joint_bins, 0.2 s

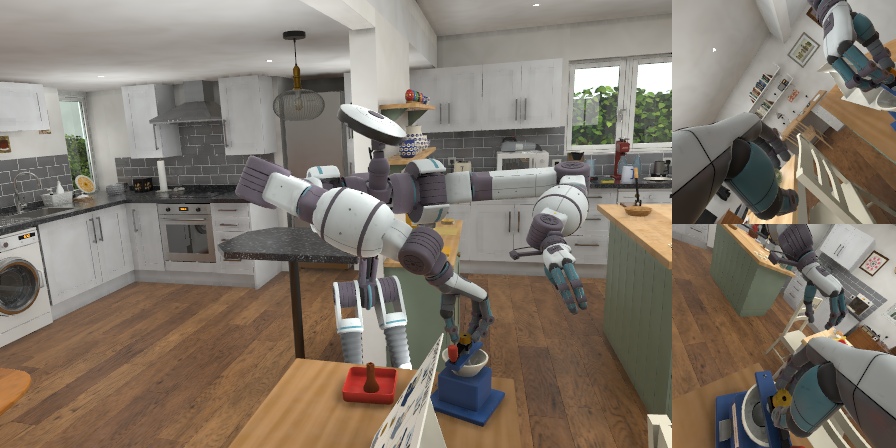R joints 131 28 -120 91 -42 42 125, 722 25 182, 1 0 -100, -3 100 0, 25, tips 21 35 153, 34 80 154, 9 80 154. L joints 126 73 -114 123 16 -37 62, 744 299 229, 57 7 -82, -75 44 -49, 45, tips 22 -25 153, 34 -91 154, 9 -91 155. Torso joints 482. Base. Camera 1728 -460 691, -96 18 -20, 19 98 -5

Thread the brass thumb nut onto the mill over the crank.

110 117 151 99 135 187 61 56 128 126 128 128 130 128 128 130 128 128 128 128 128 128 129 128 98 128 128 128 128 128 128 128 128 128 128 128 128 128
